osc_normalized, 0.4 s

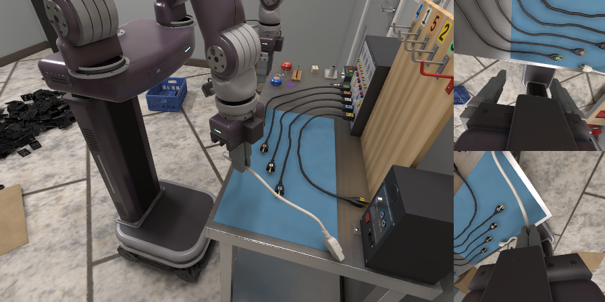R 420 -267 180, 9 3 -100, -43 -90 -7, 6. L 372 181 180, 0 0 -100, 0 -100 0, 94. Base. Camera 510 -634 531, -24 72 -65, 95 32 0

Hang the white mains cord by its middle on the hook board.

[0.163, 0.171, 0.467, 0.094, -0.139, -0.355, 1.00, -0.001, 0.002, 0.000, 0.000, 0.000, 0.000, -1.00, 0.000, 0.000, 0.000]
